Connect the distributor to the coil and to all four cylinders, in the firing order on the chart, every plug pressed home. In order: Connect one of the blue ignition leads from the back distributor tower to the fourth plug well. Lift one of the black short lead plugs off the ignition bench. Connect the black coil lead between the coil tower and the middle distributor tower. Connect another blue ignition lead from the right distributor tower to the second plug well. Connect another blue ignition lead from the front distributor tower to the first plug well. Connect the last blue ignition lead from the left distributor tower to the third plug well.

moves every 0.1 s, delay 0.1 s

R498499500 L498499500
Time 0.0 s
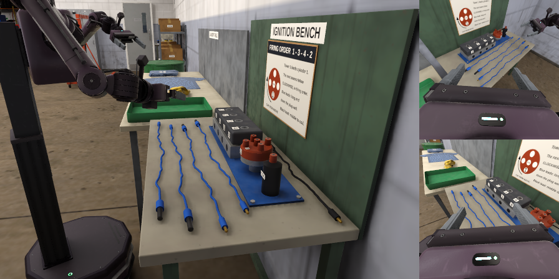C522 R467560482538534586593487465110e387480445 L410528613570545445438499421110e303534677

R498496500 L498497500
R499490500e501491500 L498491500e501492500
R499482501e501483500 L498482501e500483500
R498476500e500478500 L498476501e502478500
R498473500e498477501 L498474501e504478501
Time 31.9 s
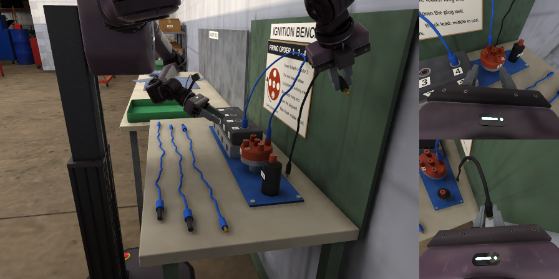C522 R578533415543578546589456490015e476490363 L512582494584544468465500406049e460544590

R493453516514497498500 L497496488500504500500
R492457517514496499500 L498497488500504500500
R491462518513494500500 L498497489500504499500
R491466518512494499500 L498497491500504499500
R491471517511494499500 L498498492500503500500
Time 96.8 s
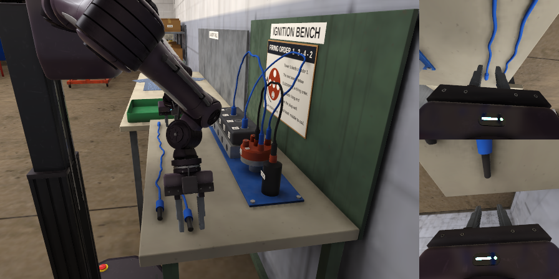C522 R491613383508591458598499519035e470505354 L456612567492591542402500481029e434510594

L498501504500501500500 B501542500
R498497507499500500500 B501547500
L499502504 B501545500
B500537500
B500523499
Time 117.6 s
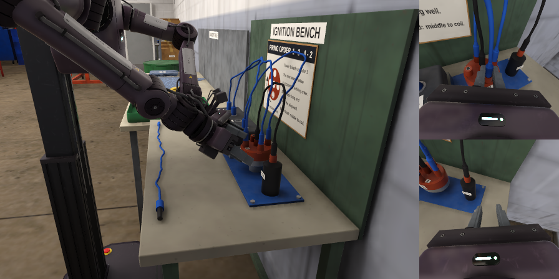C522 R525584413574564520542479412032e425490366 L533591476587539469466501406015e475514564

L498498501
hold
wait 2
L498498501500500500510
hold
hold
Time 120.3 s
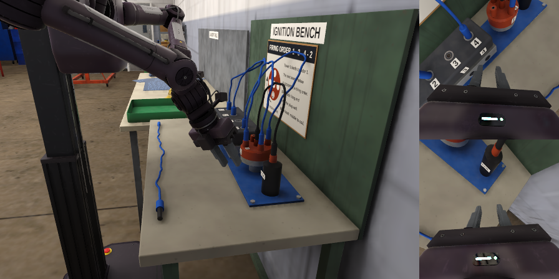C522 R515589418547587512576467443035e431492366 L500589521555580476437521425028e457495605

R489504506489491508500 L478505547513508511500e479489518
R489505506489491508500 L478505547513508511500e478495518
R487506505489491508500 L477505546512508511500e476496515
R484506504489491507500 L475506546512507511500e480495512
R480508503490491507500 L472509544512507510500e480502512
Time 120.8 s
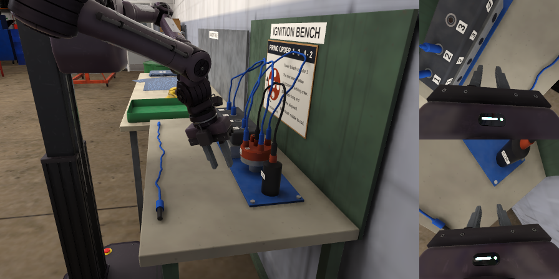C522 R510592421534594501587469463035e441495368 L490592543537592487423522440028e443491616

R476511502490492507500 L468512542512507510500e480507511
R473513502490492507500 L465514540512507510500e481509508
R471514501491492507500 L464515539511506509500e479510508
R470515500491492506500 L463516538511506509500e479511509
R469515500491492506500 L463515537511507509500e480510507
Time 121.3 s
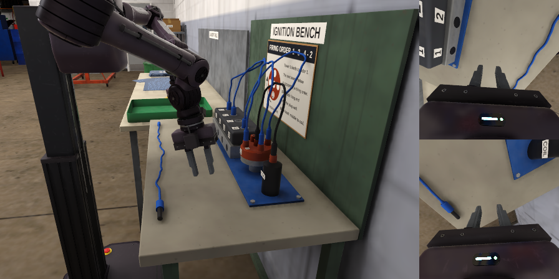C522 R496599421521597487596477485035e449498371 L471599568517598506412518457028e430494622

R470514500491492507500 L463515537511507509500e482507506
R469515500491493507500 L463516538511506509500e480509506
R470514500491493506500 L464515538510506509500
R470515500491492506500 L464514537510506509500
R471514500491492506500e526516519 L464514536511506508500e482505502
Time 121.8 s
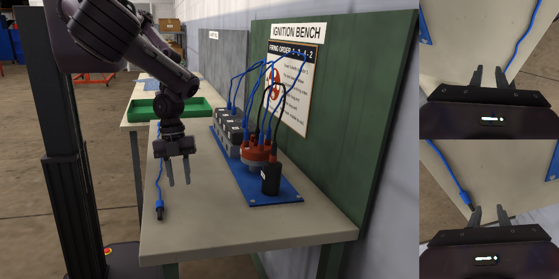C522 R479607422513595473599488503035e457505376 L451608589502597524405510472028e418499626

R472514500491493506500e530514524 L465513534510506508500e484506501
R476511500492494505500e528511524 L470511530509505507500e487505501
R481509500494495505500e523508522 L477509524507504506500e490505501
R487506500496496503500e517504516 L484506516505503504500e495503501
R492503499498498502500e511502511 L491502508503502502500e499500500
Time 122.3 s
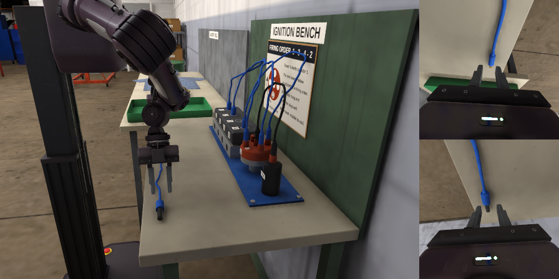C522 R467614422507592461599499516035e471511387 L435614605493592540402500482028e409501626

R496501499 L496500503
R498500499500500500500
hold
hold
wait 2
R499500499 L499500499
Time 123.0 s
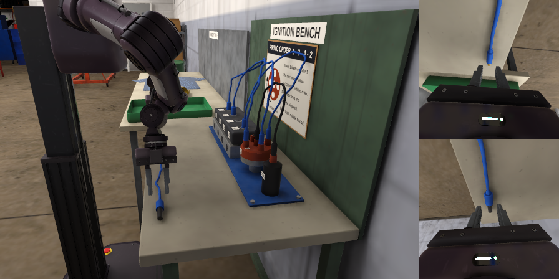C522 R466614422507591460599500517035e474512389 L434615607492591541401500483028e409502627

R499501498 L499500498
hold
hold
hold
R500503499 L499504499
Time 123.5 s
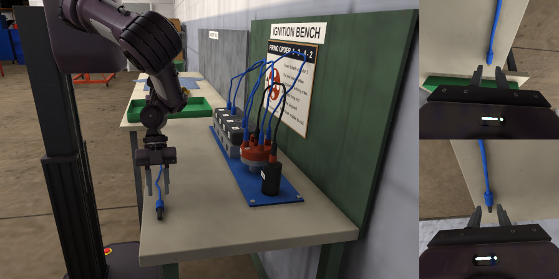C522 R465615422507591460599500517035e473512389 L434615606492591541401500483028e409502626

R500508499 L500508500
R500513499499500500500 L500513500
R500516499 L500516500500500499500
R500516499 L499515500
R499514500 L498513499
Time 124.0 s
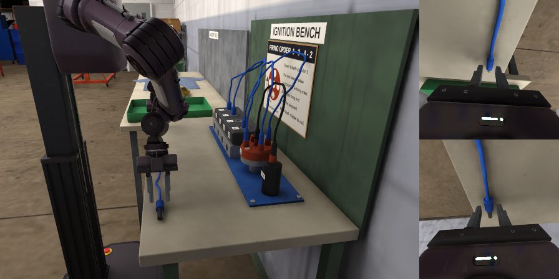C522 R466621421507591459599500517035e474514391 L434621607493591542401500483028e412504626

R499510500 L499509499
R499506499 L499506500
R499503499
hold
hold
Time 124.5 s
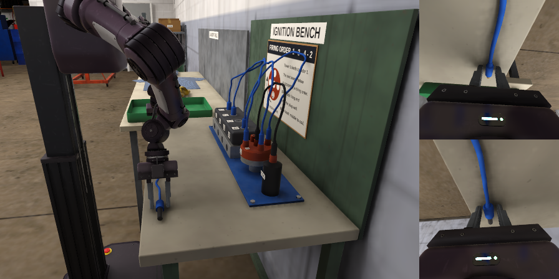C522 R466625421507591459599500517035e474517392 L434625607493591541401500483028e414506625

R499499500500500500465 L499499499500500500472
hold
hold
hold
hold
hold
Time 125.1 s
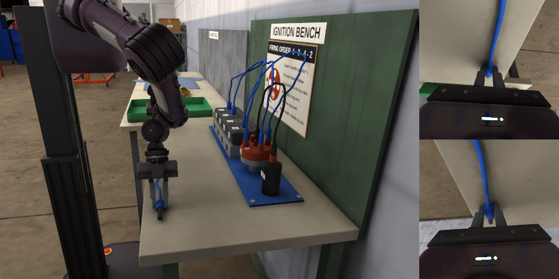C522 R466625421507591459599500517022e474517392 L434625606493591541401500483016e414506625

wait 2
R500498499501501499500 L500498500500499499500
R500495500503502499500 L500495499499498498500
R499490501506503498500 L500489498497496496500
R499484502509505496500 L500483498495494493500
R501479504511507495500 L502479499493491490500
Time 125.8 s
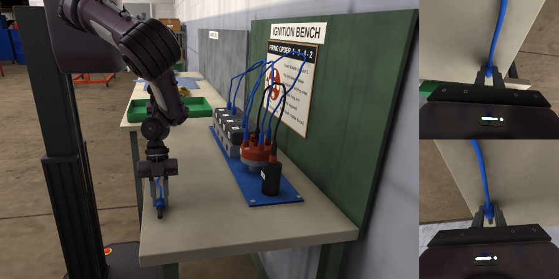C522 R466623422507592463599498514022e471514388 L434623606494592539402503480016e411504626

R505477507513508494500 L505477500491489489500
R509477511515508494500 L510477501490489489500
R513478514515508494500 L515478502491489488500
R516480516515508494500 L518480504491488488500
R516481517515509494500 L519481505490488488500
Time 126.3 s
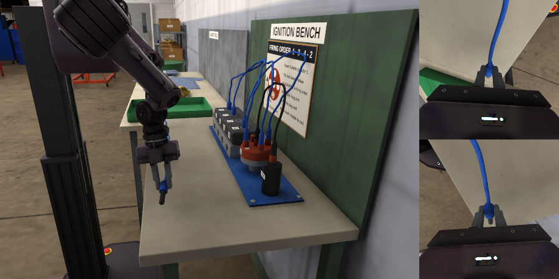C522 R470611426514598485599486497022e453501373 L439611607507597524410517459016e387494625

R517480517515509493500 L519480504490489488500
R516480517515508493500 L519480504491489488500
R516479517515508493500 L519480505491488488500
R517479517515509494500 L518480505491488488500e480500492
R517479517515509494500 L519480505491488488500e481502491
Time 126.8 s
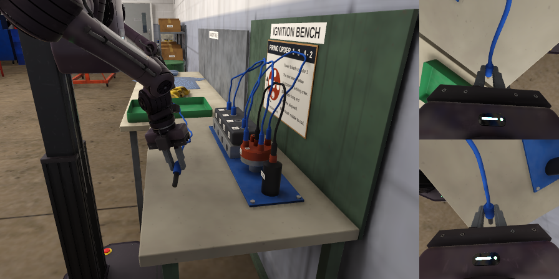C522 R479600436525596509594477476022e436495367 L450600609525596510427526437016e373490620

R517480517515509493500 L519480505491488488500e483502491
R517480518515508493500 L519480505490489488500
R517481518515508494500 L520481505490489488500
R519483519515509494500 L521484506491488488500
R520486521515509493500 L523486505491488488500
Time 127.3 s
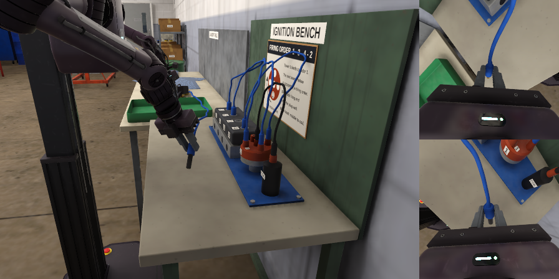C522 R490589446539587530586477454022e428493366 L461589612545589501450526418016e364491616

R520488522515508493500 L524488505491488488500
R521489523515509493500e505503501 L524490506491488488500e500508500
R520490523515509494500 L524490506491489488500e501508501
R523489525516510493500 L523490506491489488500
R522491524516509493500e533507508 L524491505491488488500
